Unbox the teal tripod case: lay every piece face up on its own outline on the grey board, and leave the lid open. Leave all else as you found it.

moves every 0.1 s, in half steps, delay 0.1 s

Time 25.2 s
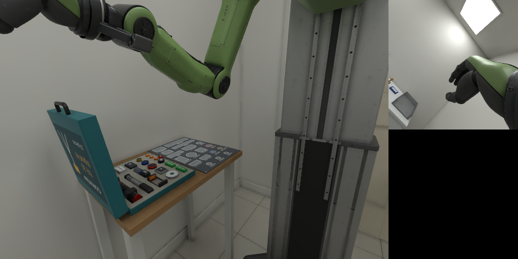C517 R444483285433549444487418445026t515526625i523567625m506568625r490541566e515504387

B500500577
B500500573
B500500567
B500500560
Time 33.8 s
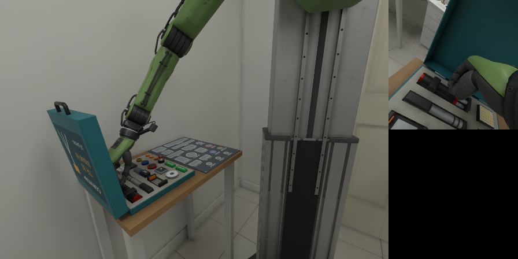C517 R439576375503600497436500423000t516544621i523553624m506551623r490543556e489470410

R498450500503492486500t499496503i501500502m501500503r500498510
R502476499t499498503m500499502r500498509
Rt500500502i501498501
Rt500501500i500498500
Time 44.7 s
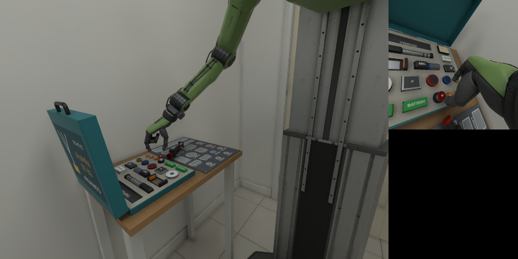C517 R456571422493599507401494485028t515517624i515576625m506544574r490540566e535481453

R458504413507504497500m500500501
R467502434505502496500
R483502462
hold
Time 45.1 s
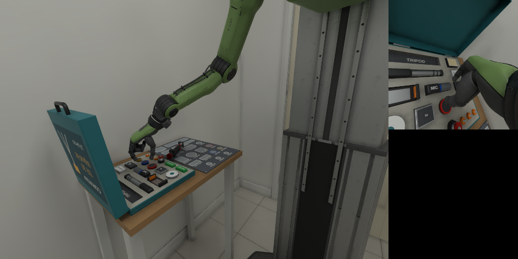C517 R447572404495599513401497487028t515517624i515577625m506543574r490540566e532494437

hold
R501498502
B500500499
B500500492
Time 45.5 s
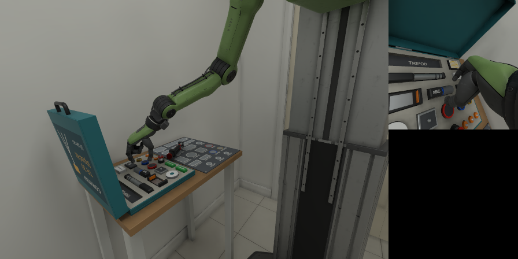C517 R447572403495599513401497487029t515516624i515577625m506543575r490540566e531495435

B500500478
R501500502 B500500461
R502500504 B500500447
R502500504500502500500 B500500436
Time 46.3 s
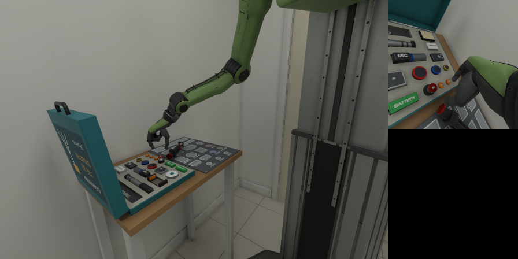C517 R460572437499599514401497513029t515516624i515577625m506543575r490540566e550495447

B500500453
B500500468
R497500497 B500500485
R496500496
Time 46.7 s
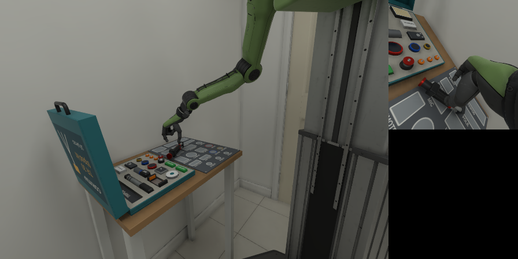C517 R472572455501599514404497527029t515516624i515577625m506543575r490540566e562495451

hold
hold
hold
hold
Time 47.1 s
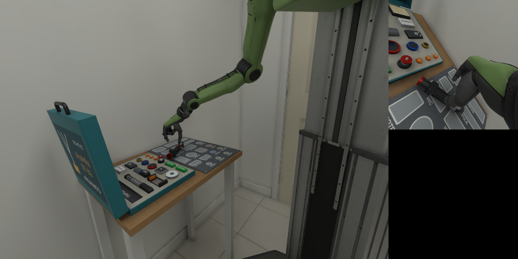C517 R472572455501599514404497527029t515516624i515577625m506543575r490540566e562495451

R503512503500500500500
R505528507499500499500
R506542508
R505548507497502497500
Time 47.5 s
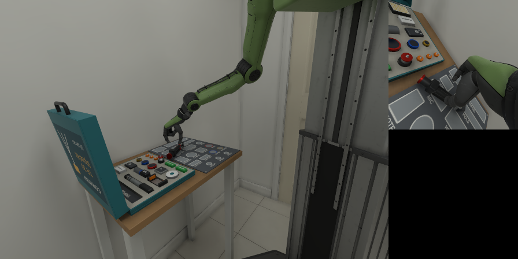C517 R472575455502599513404498527029t515516624i515577625m506543575r490540566e562496450

R503546503
R500538500499500499500
R499526501
R500516500
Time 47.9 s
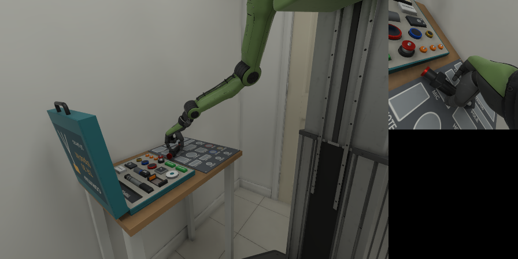C517 R473584456503599512404500528029t515516624i515577625m506543575r490540566e559499446

R500510500500500500500
R500508500
hold
hold
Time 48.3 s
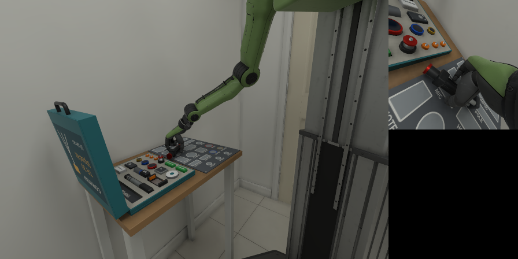C517 R473587456503599511404500528029t515516624i515577625m506543575r490540566e557499444

Rt500505500i500496500
Ri500495500
Rt500505500
Rt500504500i500495500
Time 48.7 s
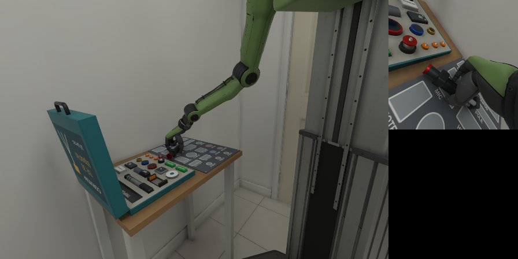C517 R473587456503599511404500528023t515520624i515574625m506543575r490540566e557499444

Rt500504500i500495500
Rt500504500i500495500
Rt500504500i500495500
Rt500499500i500494500
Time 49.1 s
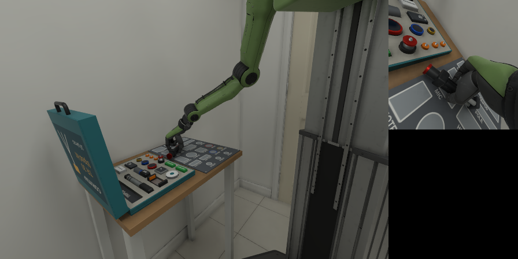C517 R473587456503599511404500528017t515524624i515570626m506543575r490540566e557499444

Ri500494500
Rt500498500i500493500
Ri501493500
Ri501492499
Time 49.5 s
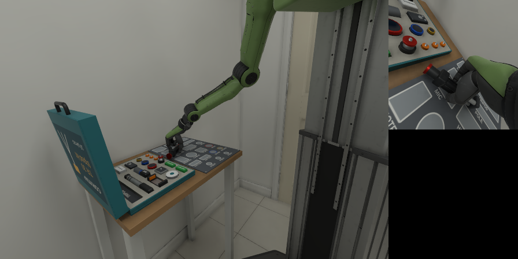C517 R473587456503599511404500528016t515523624i515565626m506543575r490540566e557499444

Ri501491499
Rt500503499i500495498
Rt501512498i502489496m500500498r500500499
Rt502519495i503484493m500500497r500500497
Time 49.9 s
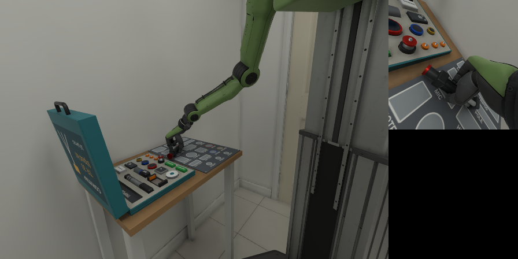C517 R473587456503599511404500528013t515523624i516559625m506544575r490540566e557499444

Rt502521494i503483493m500500497
R499498499500500500500m500500497r500500497
Rt501513497i502490497m500500497r500500497
Rt501506499i501495499m500500497
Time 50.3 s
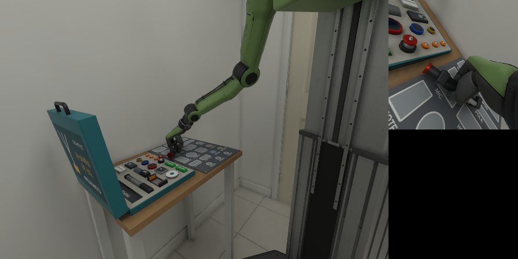C517 R473587456504599511404500528004t515530623i517554624m506544571r490540562e557499444

Rt500504499i500496499m500500497r500500497
Rm500500497
R500500500m500500497r500501497
Rt500503499i500498499m500500499r500500499
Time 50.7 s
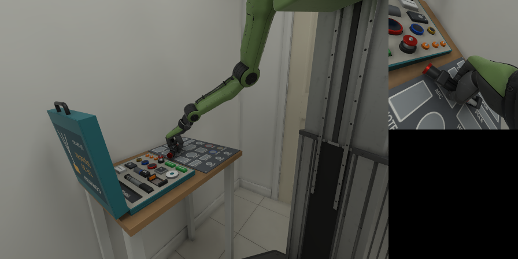C517 R473587456504599511404500528005t515529623i516555624m506544566r490541558e557499444

Rt500501500i501500500m500500502r500500502
Rt500499500i500502500
Rt500497500i499503500
Rt500496500i499504500
Rt500493500i499512500m500500501r500500501
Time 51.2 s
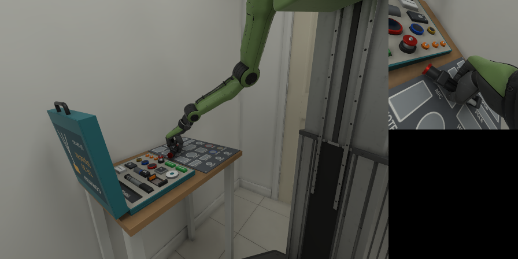C517 R473587456504599511404500528008t515527624i516557624m506544568r490541560e557499444

Rt500488501i499519501m500499503r500499503
Rt500491501i499517501m500499504r500500504
Rt500496501i500513501r500500504
Ri500508500m500500503r500500503
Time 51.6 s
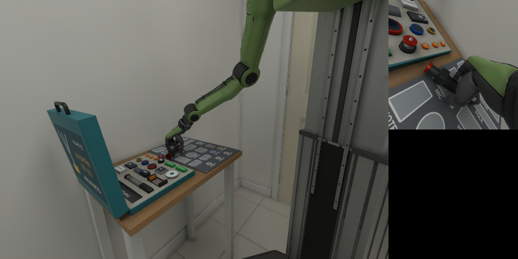C517 R473587456504599511404500528027t515516624i515574625m506543571r490540563e557499444

Ri500506500
hold
Ri500498500
Rt500500499i500496500
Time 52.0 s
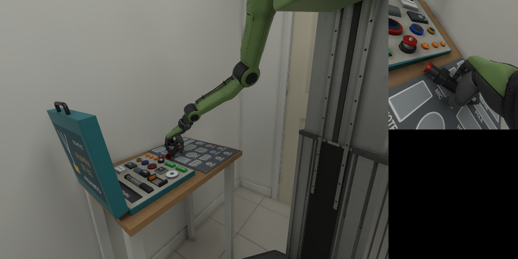C517 R473587456504599511404500528032t515516625i515582625m506543574r490540566e557499444

Ri500496500
Rt501507499i501495500
Rt501514498i501488498m500500497r500500498
R500492500t502520497i502481497r500500497
R500476500t499494501i499503501m500500501r500500501
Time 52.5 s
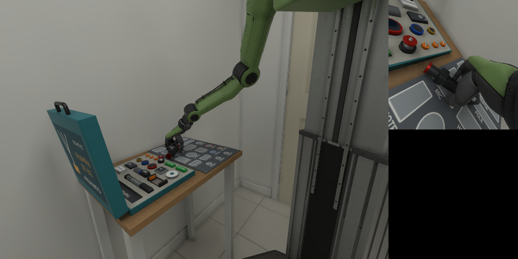C517 R473587456504599511404500528022t516522624i516575625m506543573r490540565e557499444

R501458501501500501500t499487502i499510502
R506446503503500503500t499484501i499513501
R507444501503500503500t500497500i500501500
R499450499503500503500
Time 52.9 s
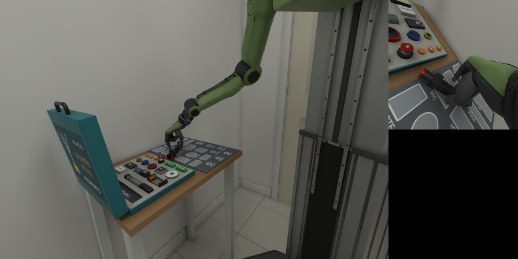C517 R474580457503599513404499528029t515517624i515578626m506543574r490540566e561497448

R494466495
hold
R500498497
hold
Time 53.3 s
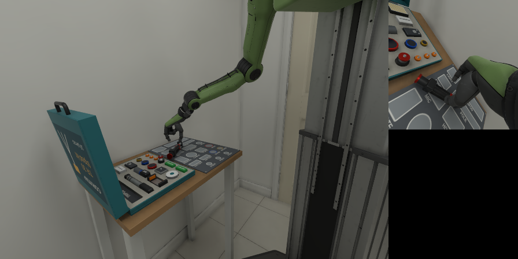C517 R473572456501599514404497528027t515518624i515576626m506543574r490540566e563495452

hold
R500500500 B500500497
B500500489
B500500477
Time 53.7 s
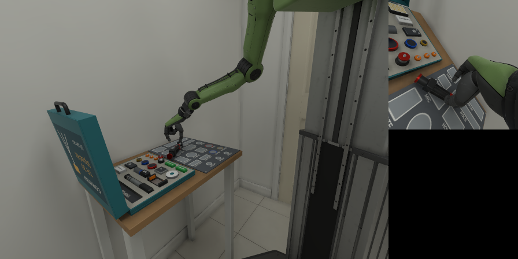C517 R474572457502599514404497529026t515518624i515576626m506543574r490540566e563495452

R501500501 B500500464
B500500453
R503498503 B500500443
B500500436
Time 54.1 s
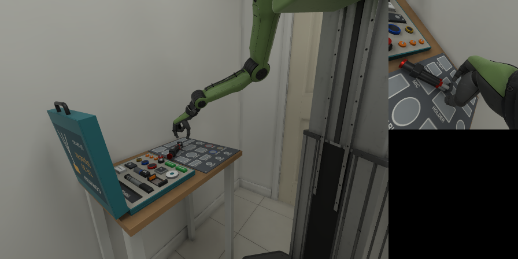C517 R484572469503599514408498539026t515518624i515576626m506543574r490540566e571495454

R502500501 B500500429
B500500424
B500500421
B500500420
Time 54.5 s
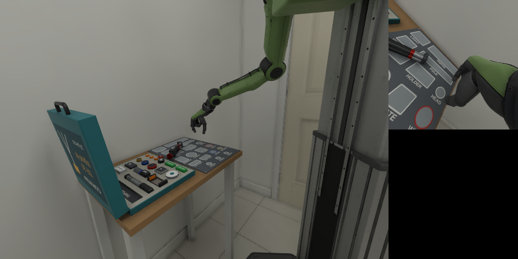C517 R509572489506599513418497558026t515518624i515576626m506543574r490540566e590494456

B500500421
B500500423
B500500428
B500500434
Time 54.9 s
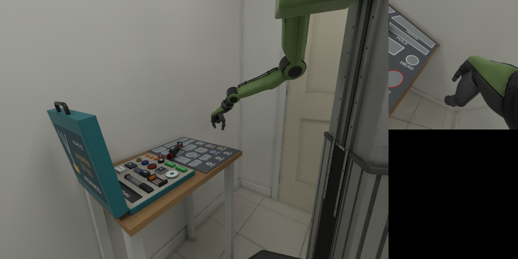C517 R539572503509599511434497575026t515518624i515576626m506543574r490540566e610494453

B500500443
B500500452
R498498500 B500500463
B500500475
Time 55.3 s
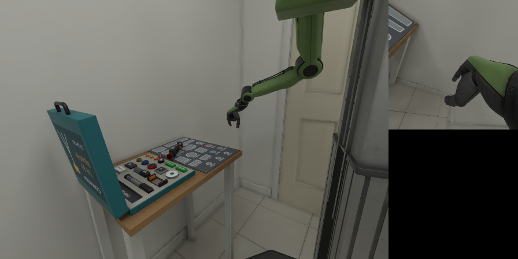C517 R561572509510599510447497585026t515518624i515576626m506543574r490540566e625494447

R496500500 B500500487
R496500500
hold
hold
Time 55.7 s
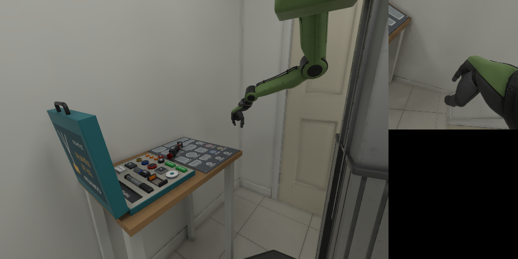C517 R566572510511599509450497586026t515518624i515576626m506543574r490540566e628495445

hold
hold
R500504500
R500512500e500512500
R500526500e502526500
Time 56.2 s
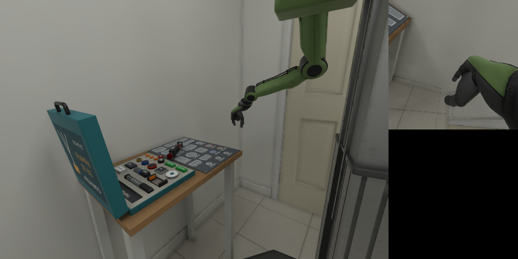C517 R566572510511599509450497586026t515518624i515576626m506543574r490540566e628495445

R500538500e502538500
R500548500e498544498
R498554498e494548498
R498552498e496548498
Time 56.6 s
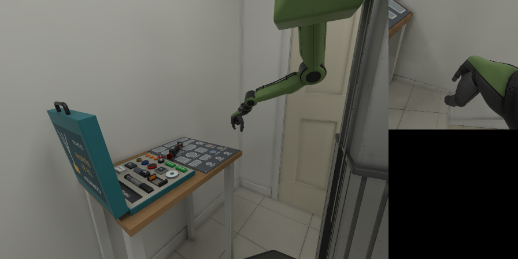C517 R566580510511599509450498586026t515518624i515576626m506543574r490540566e628502445

R500544500e500546500
R500544500e500544500
R500544500e500544500
R500544498e500544500
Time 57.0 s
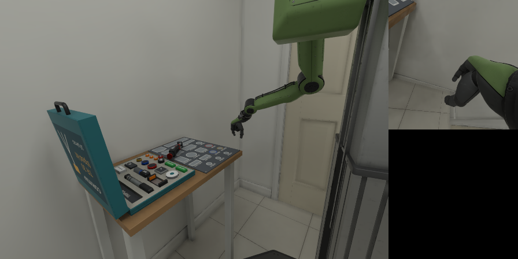C517 R565591510511599509449498586026t515518624i515576626m506543574r490540566e627512445

R500544500e500544500
R500546500e500544500
R500544500e500544500
R500544498e500544500
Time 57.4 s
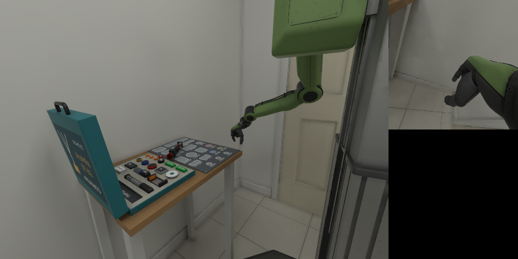C517 R565600510511599509449498586026t515518624i515576626m506543574r490540566e627522445

R500542498e500544500
R500540500e502542500
R500532500e506540502
R500520500e506528502
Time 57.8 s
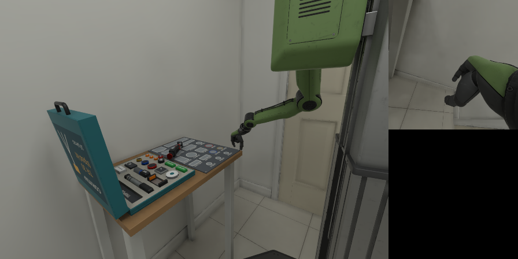C517 R565609510511599509449498586026t515518624i515576626m506543574r490540566e627531445

hold
hold
hold
hold
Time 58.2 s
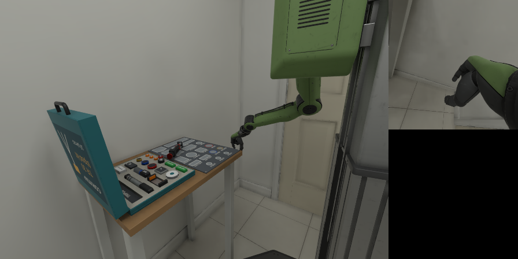C517 R565612510511599509450497586026t515518624i515576626m506543574r490540566e628534446

R500482500502500498500
R498458498504498494500
R498432498506496488500
R498414498508496484500
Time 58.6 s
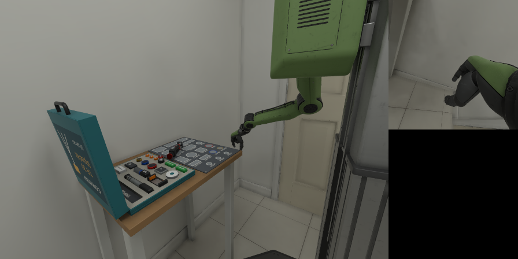C517 R565608510512599510449497586026t515518624i515576626m506543574r490540566e630533447

R496402498510496482500
R492398496510496480500
R476404486508494482500
R456416477504492486500
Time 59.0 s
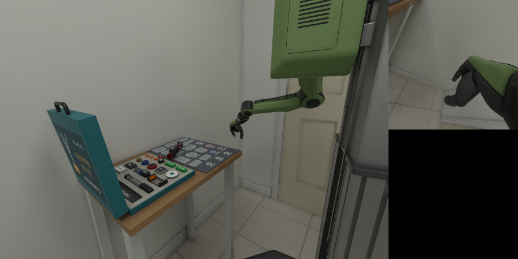C517 R565588510524595517446498584026t515518624i515576626m506543574r490540566e634527452

R433444463496492490500
R415468454486490492500
R405486450482486494500
R403494450478484496500
